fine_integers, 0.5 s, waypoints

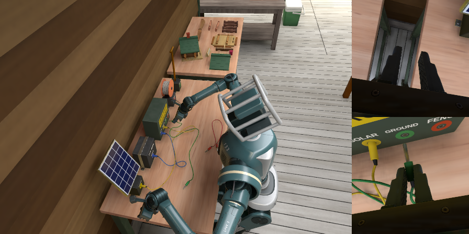R 510 -359 61, 52 2 -85, 2 -100 -1, 12. L 465 365 184, 52 1 -85, 0 -100 -1, 27. Base. Camera 77 821 1298, 24 -68 -69, -96 -25 -9
50998,-35891,6128,-30058,-232,-8484,1192,46466,36508,18439,-30170,-18,-8439,2669,0,0,0

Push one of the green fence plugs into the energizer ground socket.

51706,-35968,5417,-30107,-62,-8525,0,46467,36511,18433,-30172,-17,-8437,2669,9,2,2
